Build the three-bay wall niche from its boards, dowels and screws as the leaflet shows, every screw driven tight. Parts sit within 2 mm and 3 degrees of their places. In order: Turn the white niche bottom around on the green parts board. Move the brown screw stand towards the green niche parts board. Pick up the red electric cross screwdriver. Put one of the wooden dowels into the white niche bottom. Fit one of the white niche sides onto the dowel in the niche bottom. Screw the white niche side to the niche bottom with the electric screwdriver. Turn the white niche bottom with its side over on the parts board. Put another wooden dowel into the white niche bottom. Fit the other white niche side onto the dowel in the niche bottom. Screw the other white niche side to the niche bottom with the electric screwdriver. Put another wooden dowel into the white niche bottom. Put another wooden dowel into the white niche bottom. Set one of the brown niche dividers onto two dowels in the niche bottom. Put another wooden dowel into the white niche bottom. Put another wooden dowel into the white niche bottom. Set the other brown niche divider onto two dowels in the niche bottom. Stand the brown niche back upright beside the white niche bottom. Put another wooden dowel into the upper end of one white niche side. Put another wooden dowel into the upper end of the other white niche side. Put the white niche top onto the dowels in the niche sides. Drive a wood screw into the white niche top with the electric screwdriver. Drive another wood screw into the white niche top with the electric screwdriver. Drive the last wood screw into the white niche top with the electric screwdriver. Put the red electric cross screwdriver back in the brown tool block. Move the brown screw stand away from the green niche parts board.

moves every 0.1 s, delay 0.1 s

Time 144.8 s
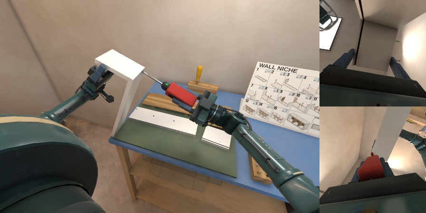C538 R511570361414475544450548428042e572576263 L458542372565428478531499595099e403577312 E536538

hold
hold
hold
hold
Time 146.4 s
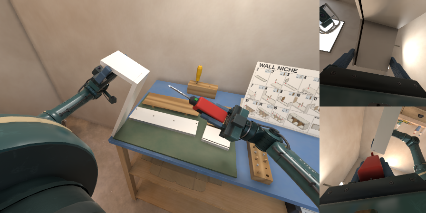C538 R538577346413475542451547427042e589580250 L465543369569433473535499594099e403576313 E536538

R548495462 L548515482506500513500
R545489458 L549519482506500515500
R541486456501500500500e531492456 L548521482506500515500
R539488453 L547525482506500515500
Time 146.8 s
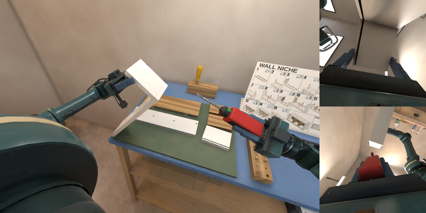C538 R558574330413475542451547427042e603581234 L485551362582452468535499594099e402574313 E536538

R537491452 L545527483506500515500
R539496452 L544531484506499516500
R541501453 L542534485506499516500
R542507455e510491464 L539537486506500516500
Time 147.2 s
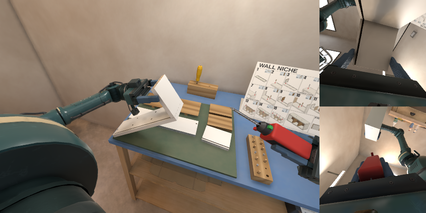C538 R575572309413475543451547427042e613577214 L504563355590475465535498594099e405574316 E536538

R542510458e508490470 L537539487506500516500
R537511465 L534542487506500516500
R529509473 L531543489506499516500
R516505485 L528545490506499516500
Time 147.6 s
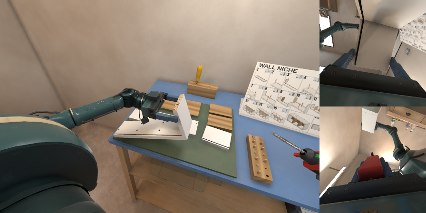C538 R591576293413475542451547427042e616574201 L519581349593501464536499593099e409575320 E536538

L525546491506499515500
R500500500 L521543493506500514500
L515537495505500512500
L510527497503500508500
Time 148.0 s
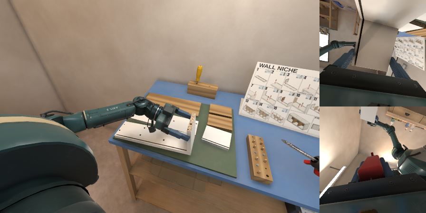C538 R594578291413475542451547427042e616574199 L530602345590526466536498593099e417577324 E536538

L505517498502499505500
L503512499502499504500
L503511498502500503500
L502507499501500502500
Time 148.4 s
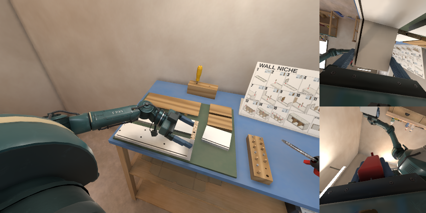C538 R594578291413475542451547427042e616574199 L532608345589533467535499594099e419578325 E536538

hold
R500499500
hold
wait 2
L500505499502500501511
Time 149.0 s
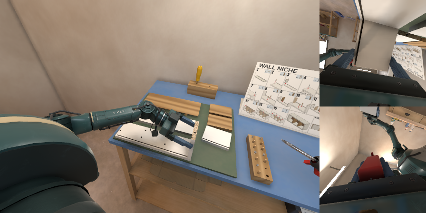C538 R594577291413475542451547427042e616574199 L532608345588533467535499593099e420578325 E536538

hold
hold
L499500500
L495493502500500500500
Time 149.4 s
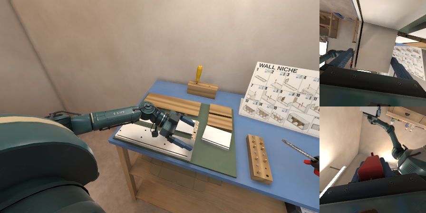C538 R594577291413475542451547427042e616574199 L532609345588534467536498593110e420578325 E536538

L490481504499500499500
L489475507504503499500
L495476510514510498500
L501477514522515498500
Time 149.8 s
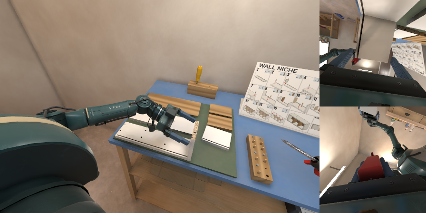C538 R594577291413475542451547427042e616574199 L529602347587535466539493592110e417575326 E536538

L505479518526518498500
L505479521528520498500
L504481521528521497500
L503483521527521497500
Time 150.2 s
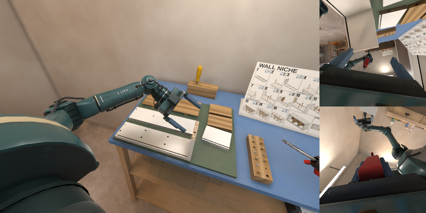C538 R594577291413475542451547427042e616574199 L530593355578547458561459568110e426571332 E536538

L502486520526522498500
L500488518526523498500
L498491516525523498500
L496494514525524497500
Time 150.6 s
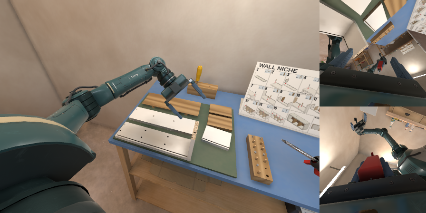C538 R594577291413475542451547427042e616574199 L531586364564563455575437518110e440564339 E536538

L494498511524524498500
L492501509524525498500
L490503507523526499500
L488507504522527499500
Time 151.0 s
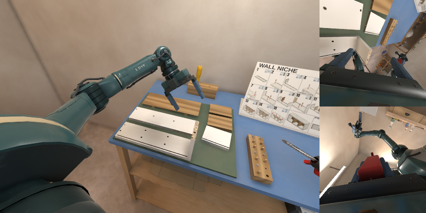C538 R594577291413475542451547427042e616574199 L528586368551575458572436473110e445561341 E536538

L487510502521527500500
L484514499521527501500
L482517496520529501500
L480521493519529502500
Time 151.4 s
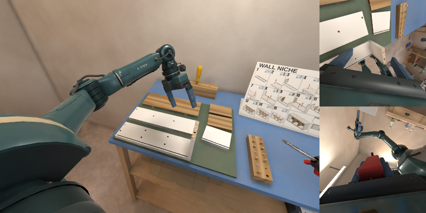C538 R594577291413475542451547427042e616574199 L522591368535587467551452429110e445558341 E536538

L478524491518529503500
L476527488517530504500
L475531486516530505500
L475535484515530506500
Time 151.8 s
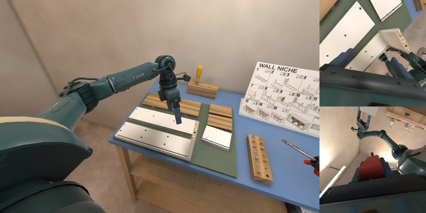C538 R594577291413475542451547427042e616574199 L511604363517597482509480402110e435560339 E536538

L475537483515530507500
L478536485513527507500
L484530489510522507500
L491520494506515505500
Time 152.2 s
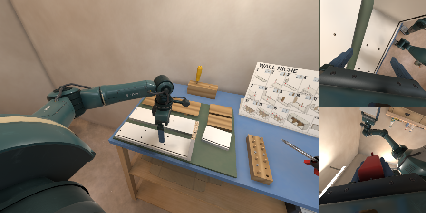C538 R594577291413475542451547427042e616574199 L503618357504600496474497403110e429562337 E536538

L497508498503507502500
hold
L500500500
hold
L500505500
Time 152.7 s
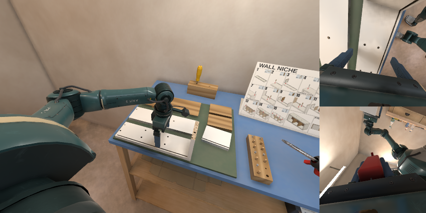C538 R594577291413475542451547427042e616574199 L501621356501600501465501406110e428563336 E536538

L501514500
L501521500
L501521500499499500500
L500518500
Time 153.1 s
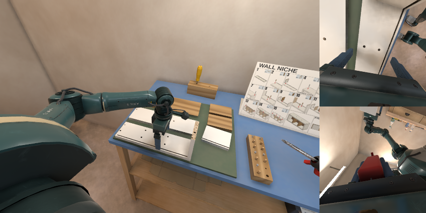C538 R594577291413475542451547427042e616574199 L501628356500600500465500406110e429566336 E536538

L500515500500500500500
L500510500
hold
hold
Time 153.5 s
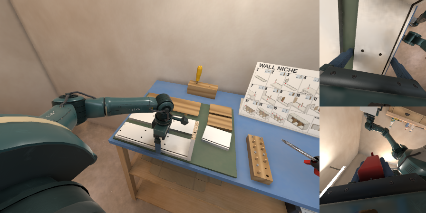C538 R594577291413475542451547427042e616574199 L502633357500600500466500406110e430567335 E536538

hold
L500500500500500500460
L500500500500500500460
L500500500500500500460
L500500500500500500460
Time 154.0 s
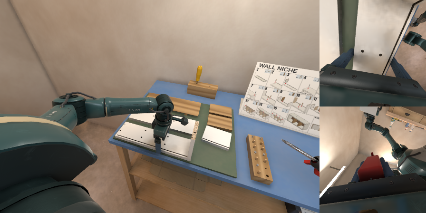C538 R594577291413475542451547427042e616574199 L502633357500600500466500406100e430568335 E536538

L500500500500500500490
L500500500500500500490
L500500500500500500490
hold
L500494500
L500485500
L499473498500494499500
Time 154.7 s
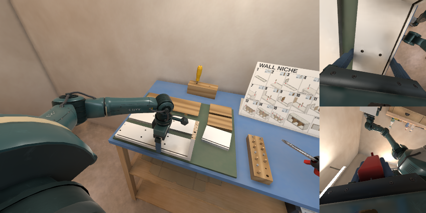C538 R594577290413475542451547427042e616574199 L502631356500600499465499406100e430567335 E536538

L495463494500485500500
L492458488500476500500
L488457482500470500500
L484459478500468500500
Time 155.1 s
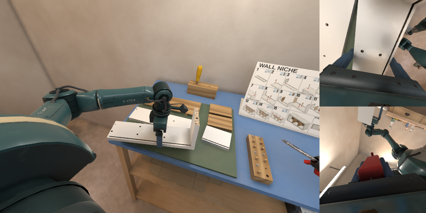C538 R594577290413475542451547427042e616574199 L498615352501600499498499400100e424561335 E536538

L483461478500467500500
L483466480499467500500
L483471483499467500500
L484475486499467500500
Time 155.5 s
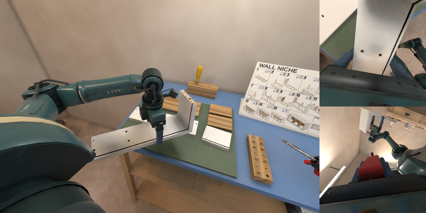C538 R594577290413475542451547427042e616574199 L492602344501600499541499409100e418557333 E536538

L485479488500467500500
L486483491500467501500
L487487494499467501500
L489492498499467500500
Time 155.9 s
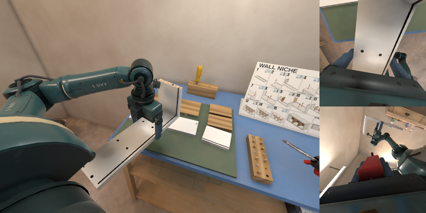C538 R594577291413475542451547427042e616574199 L485593339501600499584498446100e410552330 E536538

L490496501500467500500
L491500504500467501500
L492504508500467501500
L494508511500468501500
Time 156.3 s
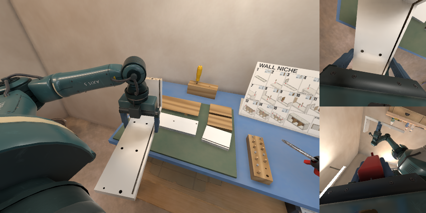C538 R594577291413475542451547427042e616574199 L481593340501600499599498487100e407550328 E536538

L495512514500467501500
L497516517500467501500
L498520519500468501500
L499525522500467500500
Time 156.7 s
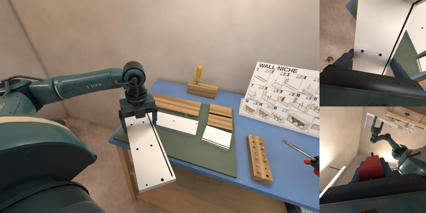C538 R594577291413475542451547427042e616574199 L479600347501600499593500537100e407551327 E536538

L500529524500467500500
L501533526501467501500
L503537526501468501500
L503537522501471500500
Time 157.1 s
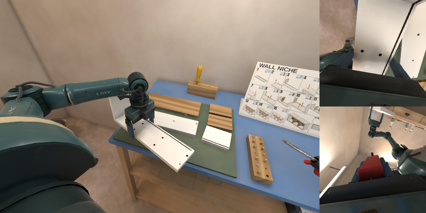C538 R594577290413475542451547427042e616574199 L480616359501600499558500581100e411558329 E536538

L502532515501476500500e510511503
L502521508501484500500e506506502
L501509503
L500500500500499500500
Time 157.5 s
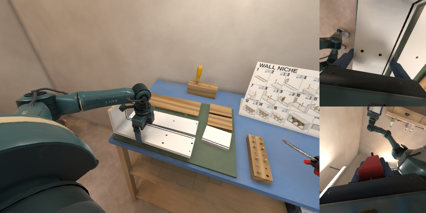C538 R594577290413475542451547427042e616574199 L481626364501600500536500593100e414561329 E536538

hold
hold
L500498500500500500500
L500500500
L500506500500499500500
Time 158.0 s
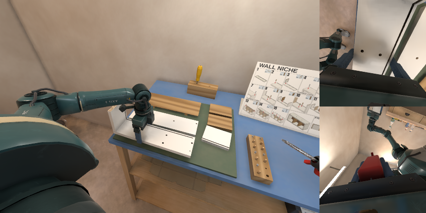C538 R594577290413475542451547427042e616574199 L481626364501600500536500593100e414562330 E536538

L500513500
L500514500500499500500
L500511500
L500508499
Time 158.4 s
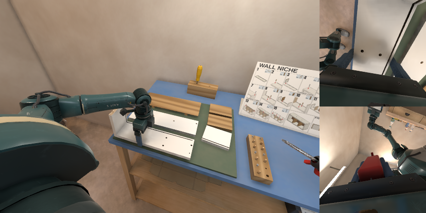C538 R594577290413475542451547427042e616574199 L481632364501600500534500594100e415563329 E536538

L499506499
L499503499500500501500
hold
hold
